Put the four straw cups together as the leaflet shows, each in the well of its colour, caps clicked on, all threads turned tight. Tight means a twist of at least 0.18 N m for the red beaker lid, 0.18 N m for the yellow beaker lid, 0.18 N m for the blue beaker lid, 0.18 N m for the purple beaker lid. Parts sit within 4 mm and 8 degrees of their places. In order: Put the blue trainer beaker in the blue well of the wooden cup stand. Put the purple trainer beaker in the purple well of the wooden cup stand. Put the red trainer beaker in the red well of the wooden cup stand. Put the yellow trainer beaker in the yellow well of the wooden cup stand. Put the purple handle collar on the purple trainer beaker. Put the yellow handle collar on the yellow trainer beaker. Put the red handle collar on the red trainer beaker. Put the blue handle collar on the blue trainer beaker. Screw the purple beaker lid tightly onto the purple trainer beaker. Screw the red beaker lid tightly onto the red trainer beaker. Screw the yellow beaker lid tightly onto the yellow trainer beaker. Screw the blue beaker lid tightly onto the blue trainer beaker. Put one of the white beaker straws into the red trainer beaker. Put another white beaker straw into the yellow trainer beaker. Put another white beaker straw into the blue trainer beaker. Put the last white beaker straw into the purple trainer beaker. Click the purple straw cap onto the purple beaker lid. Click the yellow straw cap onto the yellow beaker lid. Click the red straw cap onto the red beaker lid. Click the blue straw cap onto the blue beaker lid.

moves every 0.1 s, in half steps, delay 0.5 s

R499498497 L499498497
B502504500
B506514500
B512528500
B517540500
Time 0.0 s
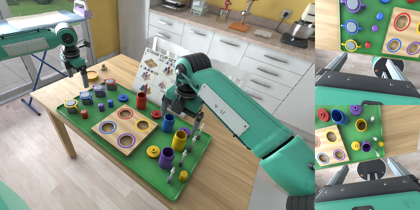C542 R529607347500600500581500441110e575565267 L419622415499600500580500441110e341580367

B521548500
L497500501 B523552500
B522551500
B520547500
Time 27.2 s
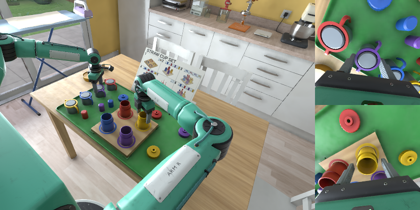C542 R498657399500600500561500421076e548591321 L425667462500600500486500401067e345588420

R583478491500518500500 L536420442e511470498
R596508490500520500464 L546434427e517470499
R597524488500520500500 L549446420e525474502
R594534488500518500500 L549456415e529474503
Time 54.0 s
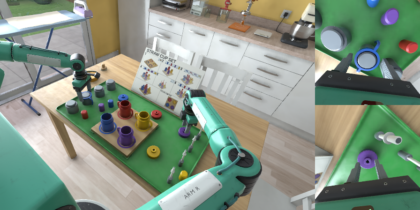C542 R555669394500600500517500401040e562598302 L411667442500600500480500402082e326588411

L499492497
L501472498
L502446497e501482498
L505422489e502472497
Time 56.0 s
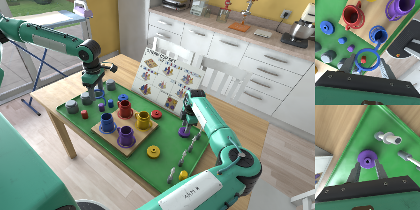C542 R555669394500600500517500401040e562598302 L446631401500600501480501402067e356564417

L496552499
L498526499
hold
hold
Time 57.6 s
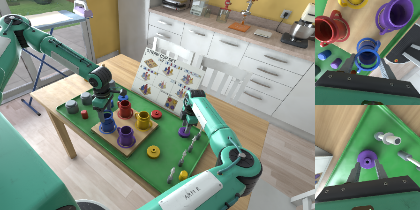C542 R555669394500600500517500401040e563598302 L454652392500600500480500402067e369571421

R499512497 L499500497
L486496500
L484502502501500496500
L496524499498500484500e471520507
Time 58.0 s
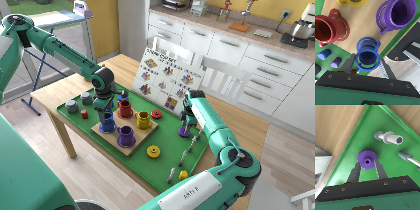C542 R555672394500600500517500401040e562600303 L455653392487599503480500402067e378569421

L507540497496500473500e460532509
L507528497494500479500e471526507
L501508498
hold
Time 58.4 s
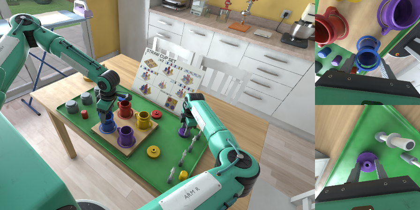C542 R555673394500600500517500401040e562600303 L453654392487599503480500402067e378569421

R501500498
R500498500500500500460 L499502497500500500515
hold
hold
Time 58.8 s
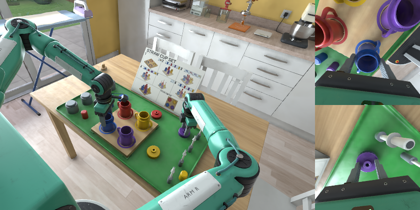C542 R555673394500600500517500401040e562600303 L454659392500600500480500402067e372573422

R499498497
hold
hold
R498494499500498500500 L498494499500498500500
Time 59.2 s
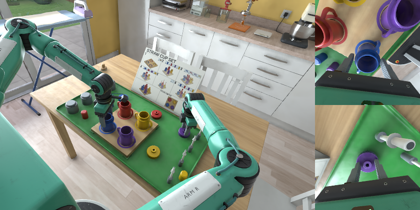C542 R555673394500600500517500401023e562600303 L454660392500600500480500402082e372574422

R492474497500486500500 L500474500500490500500
R483450493500470500500 L500448500500482500500
R461432486500454500500 L506422506500474500500
R438426480500442500500 L514412519500468500500e494460487
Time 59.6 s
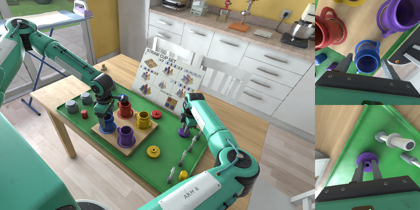C542 R555673394500600500517500401023e562600303 L454660392500600500480500402082e372574422

R423432478500438500500 L533430544500464500500e512468489
R416444475499438502500 L550460565500462500460e531488497
R411454474497436501500 L559490578500462500460e545502501
R407458474497436501500 L561508582500464500461e553510504
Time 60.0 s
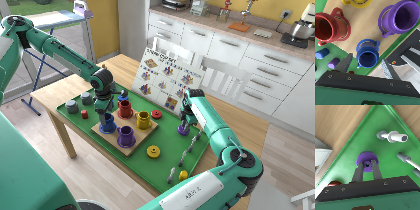C542 R551664393500600500538500407023e563596301 L455649393500600500493500400082e370569421

R401462472499436502500 L561520582502464501500e559518506
R400466469499436502500 L559530578503464499500e562524505
R402472470500438500500 L556540574501464498500e563530503
R399476471500438500500 L555546573501464498500e564534502
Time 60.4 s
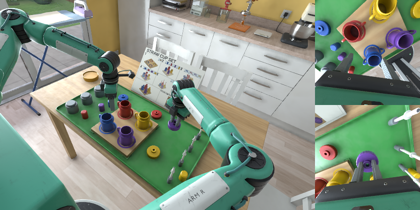C542 R533651387500600500577500436023e563589300 L465640406500600499522499402057e375565419

R397482470499438502500 L553554572503464499500e567542501
R397488470499438502500 L550560565503462499500e568548500
R407498474499442502500 L543566555501466498500e562550498
R416506475500446500500 L533568544501470498500
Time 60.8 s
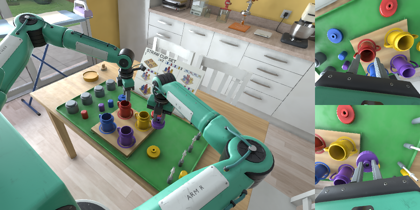C542 R509643380501600500599499486023e561585303 L479647426500600499551499414040e387569420

R437518479500456500500 L520560528503474499500
R460524485500468500500 L509548511503482499500
R481516492499484502500 L503526502501490498500
hold
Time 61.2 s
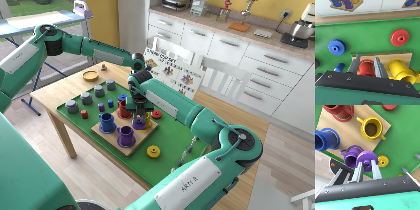C542 R487642375500600500595500531023e556584310 L490661440500600499572499431040e401578420

hold
hold
hold
hold
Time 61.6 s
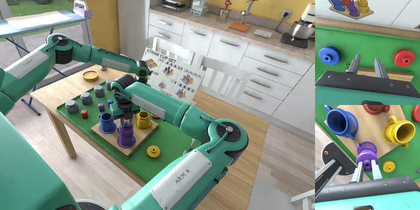C542 R480646372500600499587500550023e552586315 L492669443500600499580500440040e406585420

R501498498
hold
hold
R499498497
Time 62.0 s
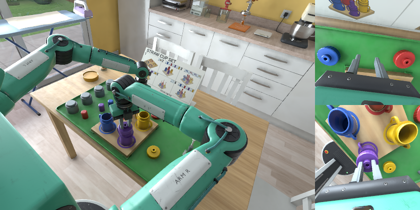C542 R480646372500600500587500550023e552586315 L492669443500600500580500440040e406585420

hold
hold
R498502503483500489500e468488534
R496506509467500481500
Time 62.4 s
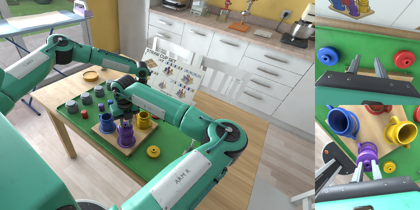C542 R480646372500600500587501549023e553586315 L492669443500600500580500440040e405585420

R496504509476500486500
R500502500492500494500
R506498487503500499500 L502496497
R507500483508500503500
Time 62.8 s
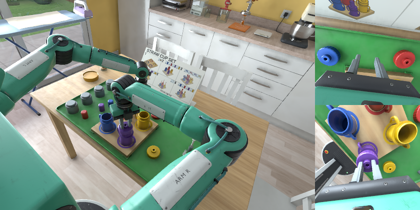C542 R480646373505599491587500550023e550585317 L492669443500600500580500440040e405585420

R504512491519500511500
R501522498528504516500
R500516500521520512500
R499506497508542506500
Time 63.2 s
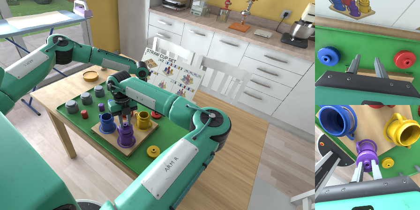C542 R480647373509598485587500549023e545584322 L492669443500600500580500440040e406585420

R498504499502568501500
R498504499500588500500e496492502
R499504497500598500500
R499504497500598500500
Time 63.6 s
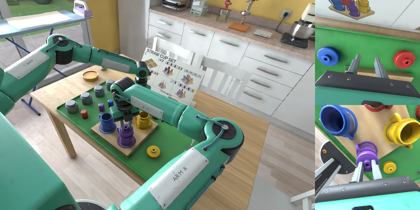C542 R481650372500600500592500539023e553588315 L492669443500600500580500440040e406585420

R499504497500596500500
R499504497500598500500e496490502
R499504497500600500500
R499504497500598500500
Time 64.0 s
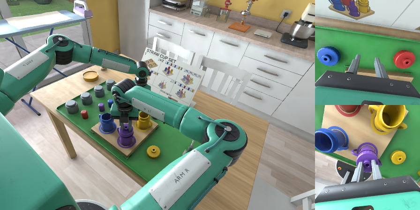C542 R481650372500600500599500483023e553586315 L492669443500600500580500440040e406585420

R499504497500598500500
R499504497500598500500
R499504497500598500500e497490501
R501504496500598500500
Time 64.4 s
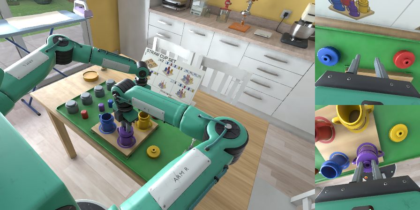C542 R480650372500600500554500416023e552583315 L492669443500600500580500440040e406585420

R499504497500600500500
R499504497500600500500
R499504497500598500500e497490501
R499504497500598500500
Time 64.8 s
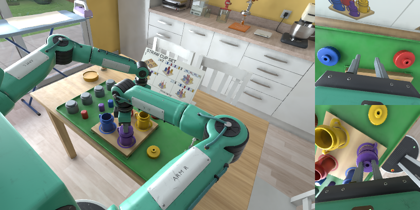C542 R480650372500600500482500402023e552581315 L492669443500600500580500440040e406585420

R499504497500600500500
R499504497500600500500e494486501
R499504497500598500500
R499504497500598500500
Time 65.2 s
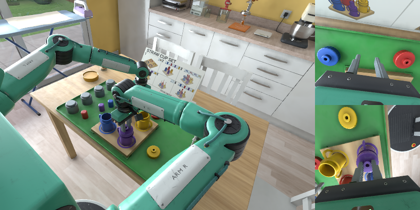C542 R480650372500600500420500440023e551579314 L492669443500600500580500440040e406585420

R499504497500598500500
R499504497500598500500e493486503
R499504497500598500500
R499504497500600500500
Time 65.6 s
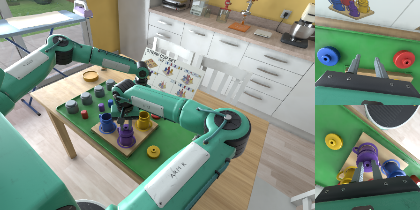C542 R480650372500600500400500502023e550575314 L492669443500600500580500440040e406585420

R499502497500602500500e489480502
R499502497500606500500
R498500499500604500500
R498498499500594500500
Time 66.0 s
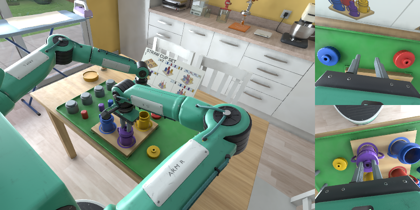C542 R480650372500600500435500576023e549571314 L492669443500600500580500440040e406585420

R499498497500556500500
R501498498500520500500
hold
hold
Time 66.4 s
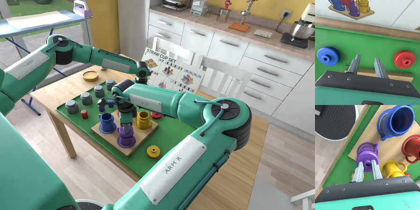C542 R480650372500600500508500600023e547566314 L492669443500600500580500440040e406585420

R499498497500500500511
hold
hold
hold
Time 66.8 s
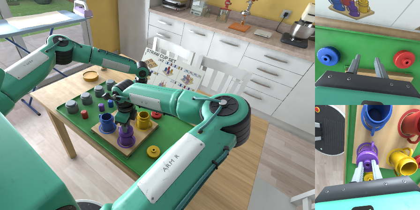C542 R481651372500600500524500597023e546565314 L492669443500600500580500440040e406585420

R498498499500492500500
R498494499500460500500
R499494497500426500500
R499494497500404500500e509518501
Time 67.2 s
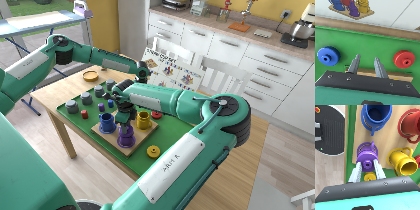C542 R481650372500600500525500597034e546565314 L492669443500600500580500440040e406585420

R499496497500394500500
R498498499500388500500
R499500497500388500500
R499500497500388500500
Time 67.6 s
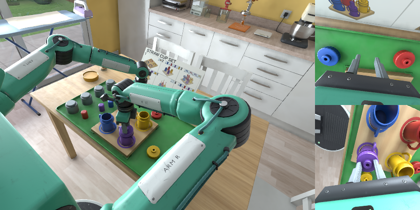C542 R480650372500600500494500600034e547567314 L492669443500600500580500440040e406585420

R499498497500388500500e507520500
R498498496500388500500
R499498497500386500500
R499500497500386500500
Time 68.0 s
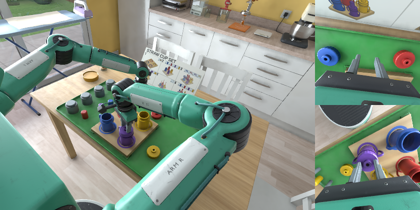C542 R480649372500600500422500563034e549572314 L492669443500600500580500440040e406585420

R499500497500388500500e504516501
R501498498500388500500
R499498497500388500500
R499500497499390502500
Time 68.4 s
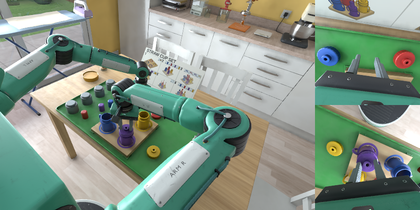C542 R480649372500600500402500481034e550576315 L492669443500600500580500440040e406585420

R501498498500386500500
R500498500500386500500e502512501
R499498497500388500500
R499498497500388500500
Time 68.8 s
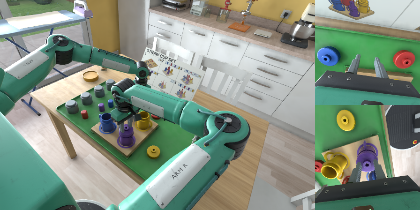C542 R480649372500600500450500413034e551580315 L492669443500600500580500440040e406585420

R499500497500388500500
R498500499500394500500
R498498499500402500500e502510501
R501498498500418500500
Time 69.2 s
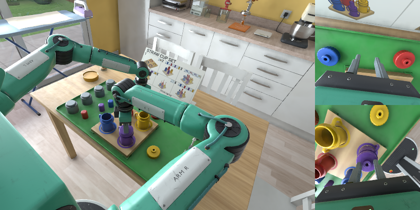C542 R481649372500600500534500406034e552583314 L492669443500600500580500440040e406585420

R501500498500440500500
R499504497500468500500
R498506499500490500466
hold
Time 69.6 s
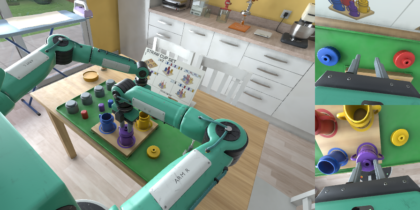C542 R481649372500600500592500460034e553586315 L492669443500600500580500440040e406585420

hold
hold
hold
hold
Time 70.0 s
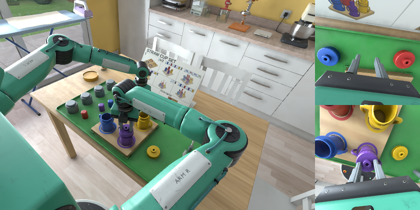C542 R481650372500600500599500488031e553587315 L492669443500600500580500440040e406585420

R499500497500508500500
R499502497500548500500
R499504497500590500500
R499506497500608500500e496492502
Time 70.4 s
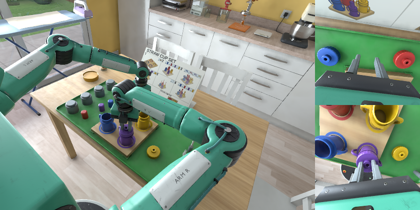C542 R481651372500600500599500488022e553588315 L492669443500600500580500440040e406585420

R499508497500614500500
R499510497500614500500
R501512496500612500500
R501514496500612500500e500498500
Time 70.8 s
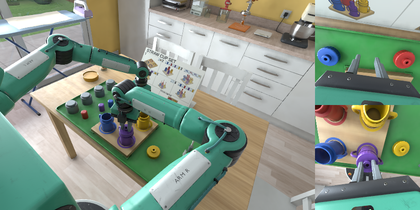C542 R481651372500600500583500445022e553587315 L492669443500600500580500440040e406585420

R501516496500612500500e496492502
R501518496500612500500
R501520496499612502500
R501520496499614502500
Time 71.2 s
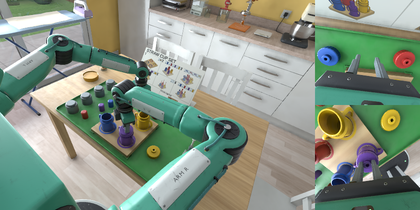C542 R480651372500600500513500401022e552585315 L492669443500600500580500440040e406585420

R501522496500614500500
R499522494498612499500e494494506
R499522494499614502500
R501522496499614502500
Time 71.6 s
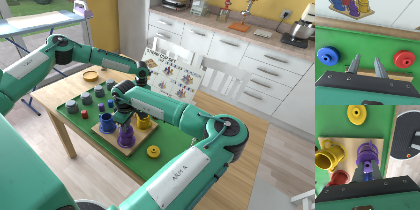C542 R480651373500600501442500419022e552582315 L492669443500600500580500440040e406585420

R501522496499612502500
R499522494499612502500
R498522496499612502500e491492506
R498520496499612502500
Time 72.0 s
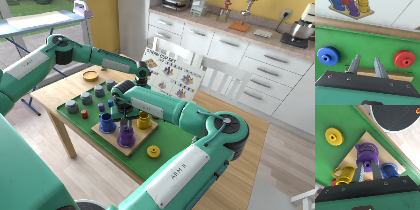C542 R480651373500600501400500491022e551579315 L492669443500600500580500440040e406585420

R498520496499608502500
R499520497500596500500
R499520497500580500500
R499520497500548500500
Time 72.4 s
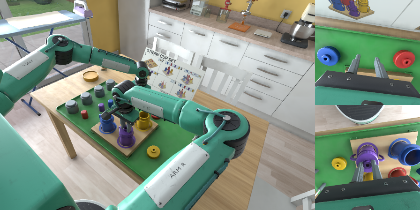C542 R481651373500600500428500570022e550575315 L492669443500600500580500440040e406585420

hold
hold
hold
R501510498
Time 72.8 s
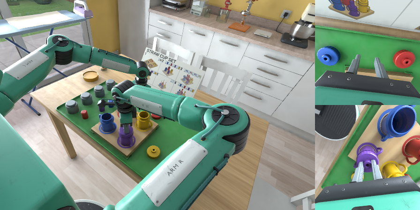C542 R480651372500600500491500600022e549572315 L492669443500600500580500440040e406585420

R501500498500498500500
R501498498500470500500
R499498497500438500500
R498498496500426500500
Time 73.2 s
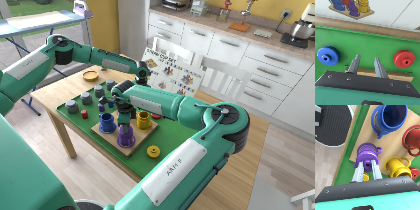C542 R480651372500600500498500600022e548572315 L492669443500600500580500440040e406585420

R499498497500430500500
R499498497500456500500
R498498499500484500518
hold
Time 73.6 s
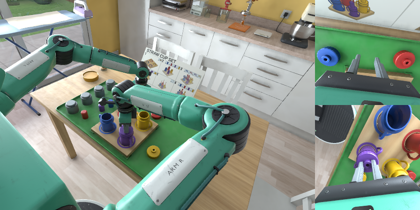C542 R480651372500600500468500595022e549573315 L492669443500600500580500440040e406585420

hold
hold
hold
hold
